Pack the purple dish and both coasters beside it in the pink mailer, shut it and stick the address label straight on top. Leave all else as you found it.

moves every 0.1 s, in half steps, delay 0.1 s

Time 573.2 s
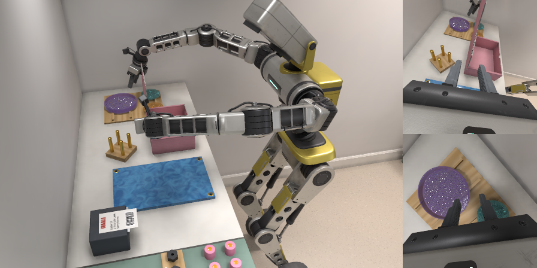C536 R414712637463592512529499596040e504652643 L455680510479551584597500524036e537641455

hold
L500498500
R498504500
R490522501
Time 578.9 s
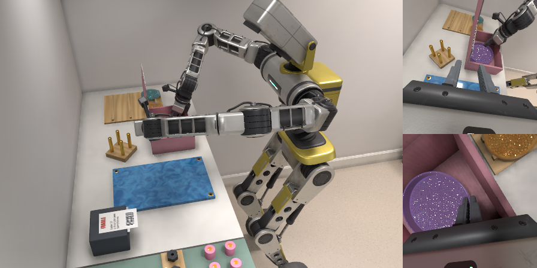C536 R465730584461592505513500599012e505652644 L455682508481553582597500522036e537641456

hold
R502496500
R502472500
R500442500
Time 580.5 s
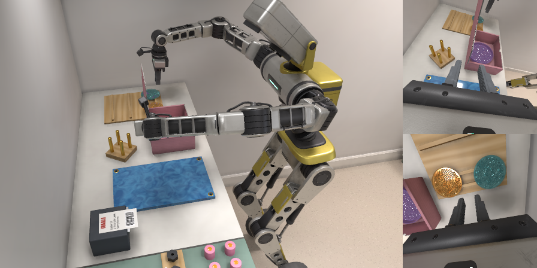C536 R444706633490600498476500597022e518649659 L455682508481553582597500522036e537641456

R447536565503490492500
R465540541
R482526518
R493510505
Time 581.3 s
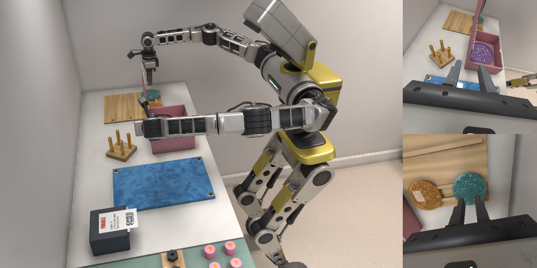C536 R434713645495600499470500595022e509653650 L455682508481553582597500522036e537641456

R500534500500498500540
R500550500500500500540e492510495
R500554500500500500540e496514496
R500548500500500500540
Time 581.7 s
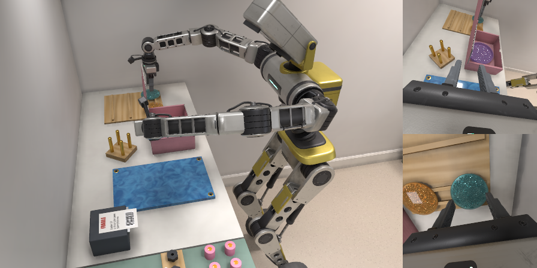C536 R434721645495600499469500595081e508655649 L455682508481553582597500522036e537641456

R500540500500500500514
R500530500
R500522500
R500512500
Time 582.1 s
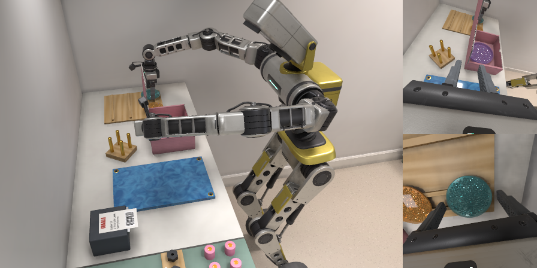C536 R434729645495600499469500595110e507658649 L455682508481553582597500522036e537641456

hold
hold
hold
R500500500500500500481
hold
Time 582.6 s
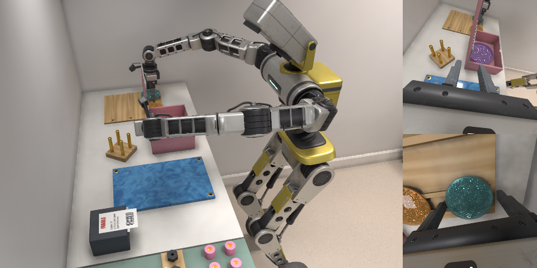C536 R434730645495600499469500595110e507659649 L455682508481553582597500522036e537641456

hold
hold
R500484500500500500494
R500456500
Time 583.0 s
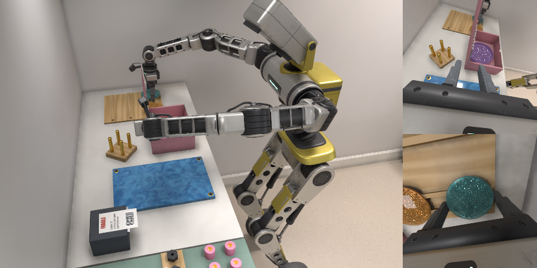C536 R434730645495600499469500595095e507659649 L455682508481553582597500522036e537641456

R504422500
R510394501
R528398481e527452525
R552432445500496500500e538462536
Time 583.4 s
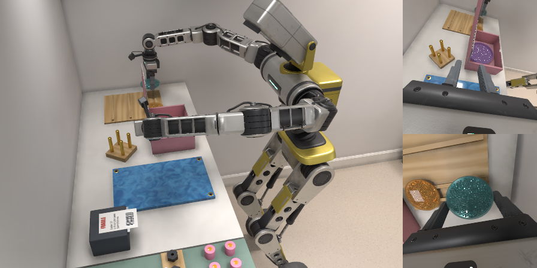C536 R435712645494600499469500595095e509654651 L455682508481553582598500522036e537641456

R569470415500492498500e538480536
R575494399498490498500e529492527
R570502391498490498500
R561504384498490498500
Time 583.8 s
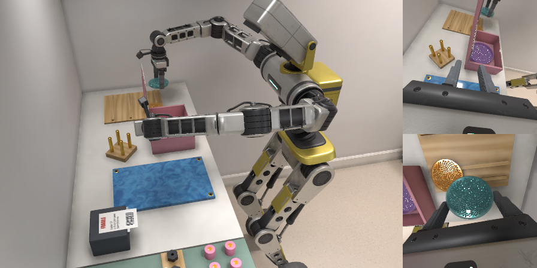C536 R450706627495600499464499593095e517648658 L455682508481553583598500522036e537641456

R547506376498492500500
R534508371500492500500e462486458
R526508368500490498500e454480443
R522508370498490498500e451480432
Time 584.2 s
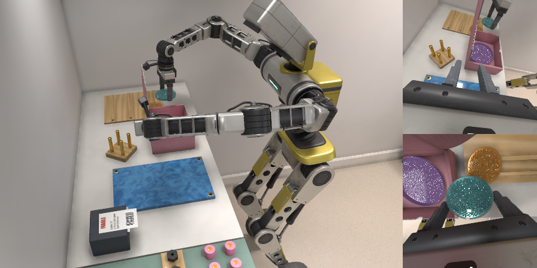C536 R459707601495600499458499591095e514646654 L455682508481553582598500522036e537641456

R522510372498492500500e454484427
R519514375e454490421
R517516393e462496426
R513514419498498500500e474498443
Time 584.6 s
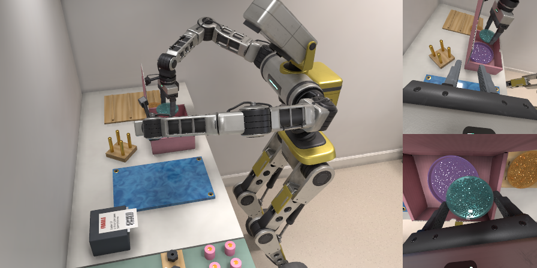C536 R463710574495600498454499589095e503643638 L455681508481553582597500522036e537641456

R507510452
R502504480
hold
hold
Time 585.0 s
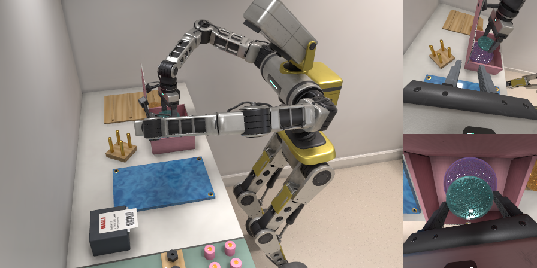C536 R464712565495600498454500589095e499643630 L455682508481553582597500522036e537641456

R500520502
R498542500
R498562500
R498568500
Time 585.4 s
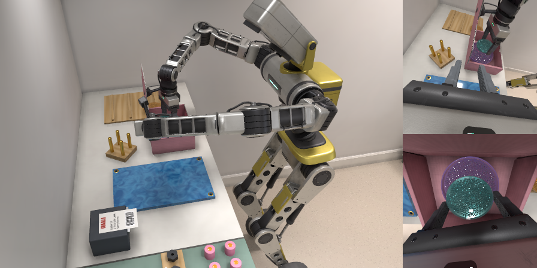C536 R464717565496600498454500589095e499645629 L455682508481553582597500522036e537641456

R498560502
R498546502e495518493
R496534500e495508489
R498524498e497508494
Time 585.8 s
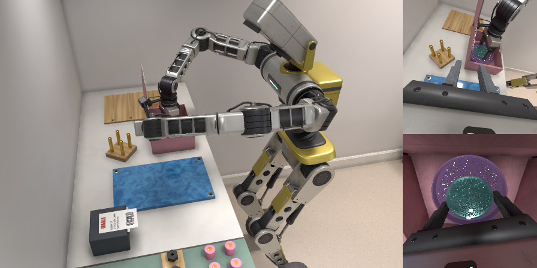C536 R464729566496600498454500589095e497650628 L455682508481553582597500522036e537641456

R500512500
hold
hold
hold
R500500500500500500510
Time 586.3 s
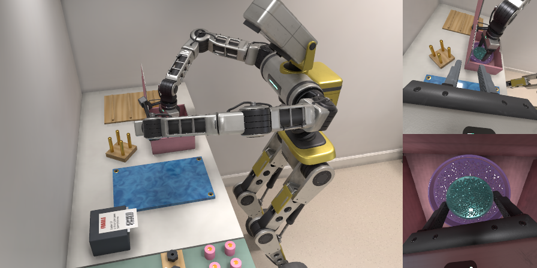C536 R464732566495600497454500589095e497652627 L455682508481553582597500522036e537641456

R500500500500500500507
hold
hold
R500484500
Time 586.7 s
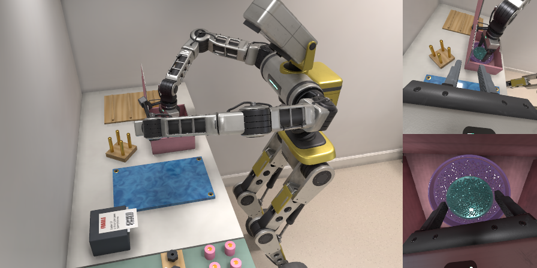C536 R464732566495600497454500589102e497652627 L455682508481553582597500522036e537641456

R500456500
R500424500
R498398502
R495404530500498500500e523456531
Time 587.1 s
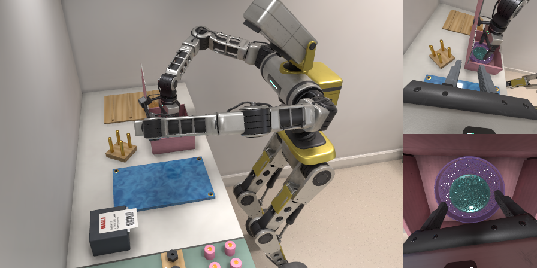C536 R464723566495600497454500589102e498648629 L455682508481553582598500522036e537641456

R490432573500494502500
R486464611498490504500
R484482627495488506500
R484490631497488506500e561514591
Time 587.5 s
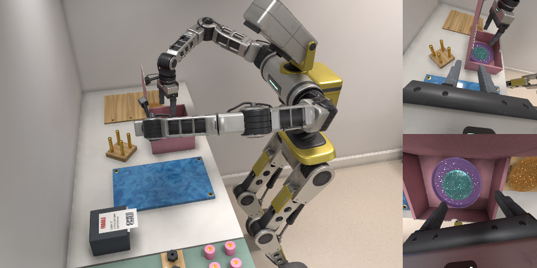C536 R462708579494600496450500587102e505643641 L455682508481553583598500522036e537641456

R484490629498488504500
R474492626498488504500
R461496623497488506500
R439504604495486508500
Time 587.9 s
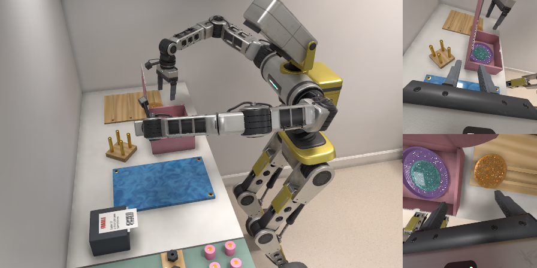C536 R458705606491599492442501582102e517647658 L455682508481553582597500522036e537641456

R415514577495482508500
R417528541497484508500e465502470
R445540504
R475536487500496502500
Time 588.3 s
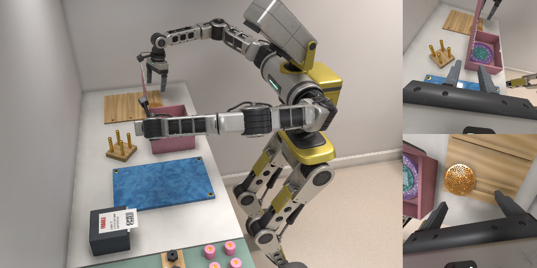C536 R443708624487598487433501575102e516651658 L455682508481553582597500522036e537641456

R491520489
hold
hold
hold
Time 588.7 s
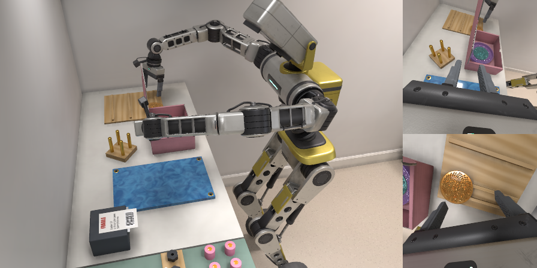C536 R439713622487598487432501573102e514652655 L455682508481553582597500522036e537641456

R500500498
hold
R500500498
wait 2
R500500498
hold
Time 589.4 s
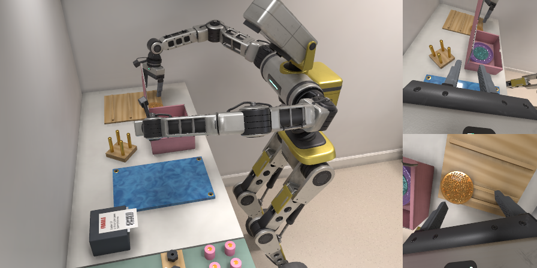C536 R439713622486598487432500573102e514651655 L455682508481553582597500522036e537641456

R500504496500500500508
R502524484
R505546470
R508562461
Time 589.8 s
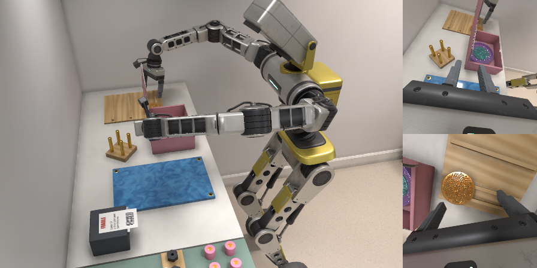C536 R440715620486598487432500573110e513652655 L455682508481553582597500522036e537641456

R508562461
R507552471
R504536482
R501518492
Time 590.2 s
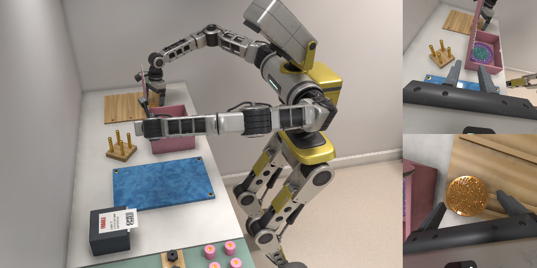C536 R441727613487598487432500573110e510656653 L455682508481553582597500522036e537641456

R500506496
hold
hold
hold
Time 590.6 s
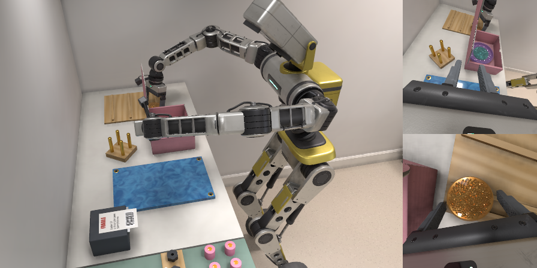C536 R441730612486598487432500573110e510657652 L455682508481553582597500522036e537641456

hold
R500500502
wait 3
R500500500500500500481
hold
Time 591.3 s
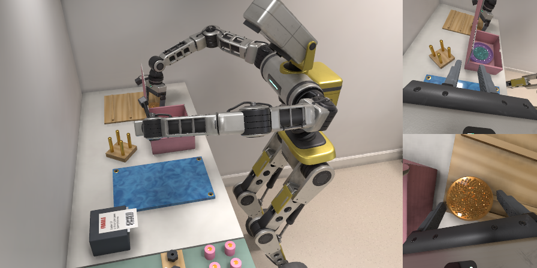C536 R441730612486598487432500573110e510657652 L455682508481553582597500522036e537641456

hold
hold
R499486508500500500495
R498462520e509484509
R494434536e515474514
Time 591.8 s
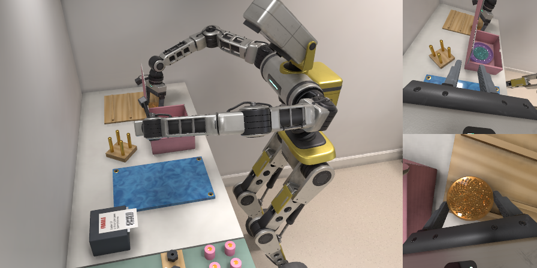C536 R441729612486598487432500573094e510656652 L455682508481553582597500522036e537641456

R494412556
R513408548500496500500
R548422521500490500500
R573450478502484500500
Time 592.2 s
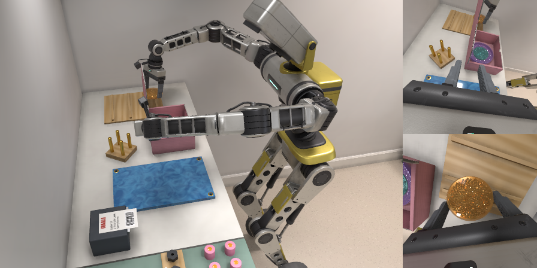C536 R441712622486598486431500573094e515651657 L455682508481553582598500522036e537641456

R581482436500478500500
R567502403500478498500e500490498
R545508380500484498500e471478471
R528506370500486500500
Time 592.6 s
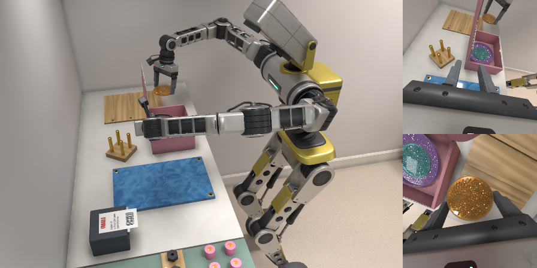C536 R456706611488598485422500563094e521650662 L455682508481553582598500522036e537641456

R522508370498488500500
R520510373498490500500
R519514375500492500500e446482424
R517516393500494500500
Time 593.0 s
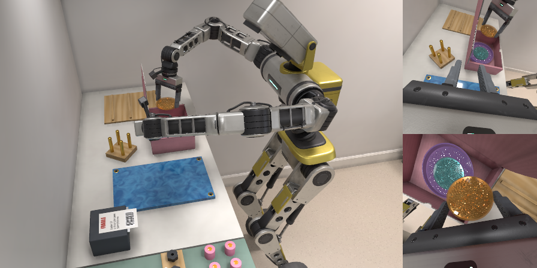C536 R462708584489598485417500556094e510646650 L455682508481553582597500522036e537641456

R512514421
R507510454
R502504480
hold
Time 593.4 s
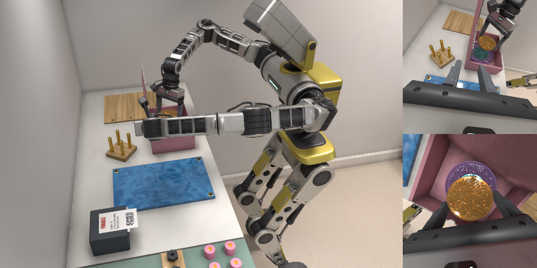C536 R464711566490598485416500554094e502645638 L455682508481553582597500522036e537641456

hold
hold
hold
R500528502
R498556500
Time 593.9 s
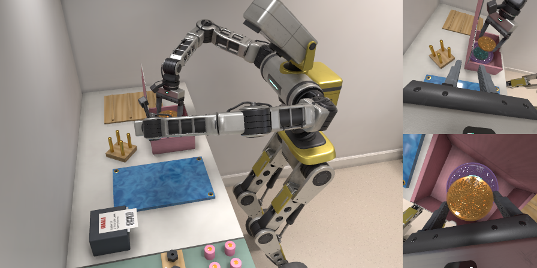C536 R464711565490598484416500554094e502645637 L455682508481553582597500522036e537641456

R496572500e491526493
R494568499e491524491
R498552500e493518491
R498534500
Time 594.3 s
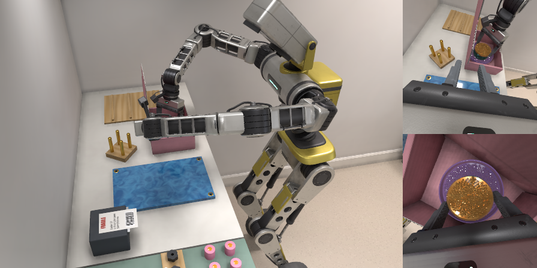C536 R464725565490598484416500554094e500650636 L455682508481553582597500522036e537641456

R498516500
hold
hold
R500500500500500500510
R500500500500500500508
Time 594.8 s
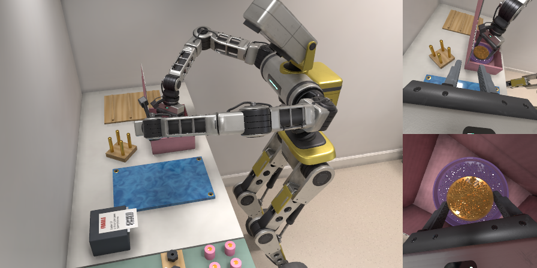C536 R463729565490598484416500554094e500652635 L455682508481553582597500522036e537641456

hold
hold
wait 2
R500496500
R500474500
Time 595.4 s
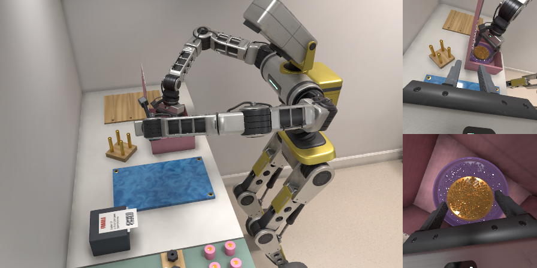C536 R463729565490598484416500554102e500652635 L455682508481553582597500522036e537641456

R500446500
R500418502
R499404508500496500500
R496406536500484500500e526466535
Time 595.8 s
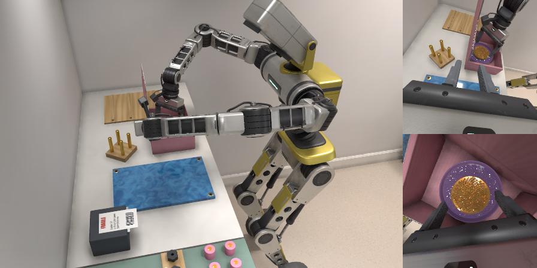C536 R463719566490598484416500554102e501648637 L455682508481553582598500522036e537641456

R493416568500470500500e535476550
R490426591500462498500e540490559
R489432599500458498500e540502557
R487436601500458500500e537498546
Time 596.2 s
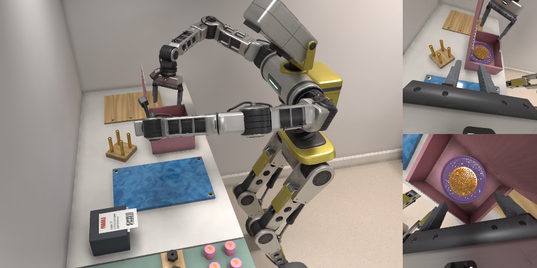C536 R462700578493598482407500537102e508643646 L455682508481553582598500522036e537641456

R485436599500458500500
R478430594502458500500
R467426587502458500500
R448422569502460500500
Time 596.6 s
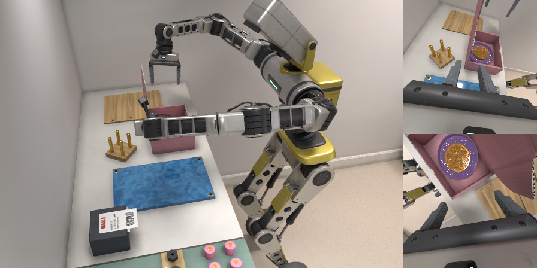C536 R459686599499598481400500507102e515643654 L455682508481553582598500522036e537641456

R435424547502462500500
R423446510502474500500
R416474475502486500500
R428494460502494500500
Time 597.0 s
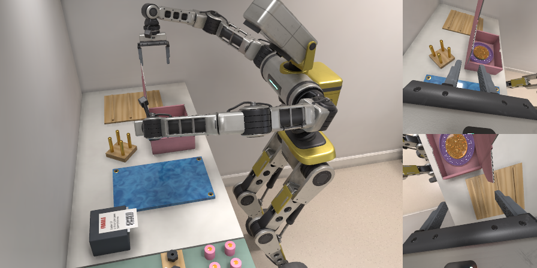C536 R446671609504598480402500481102e508638644 L455682508481553582597500522036e537641456

R446502462
R469504475
hold
R496502498
